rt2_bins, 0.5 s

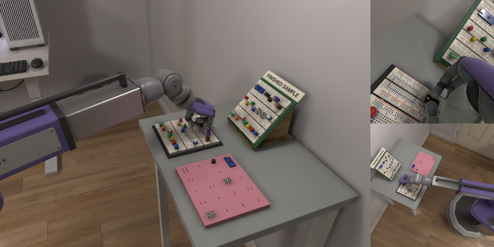R 697 423 822, 0 9 -100, 96 28 3, 0, tips 17 37 104, 19 58 103, 7 34 78, -8 30 70, -17 31 62. Camera 597 -387 1379, 5 83 -56, 100 -7 -1

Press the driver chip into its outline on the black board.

0 128 128 124 128 128 126 255 128 128 128 128 128 128 128 128 128 128 128 128 128 128 128
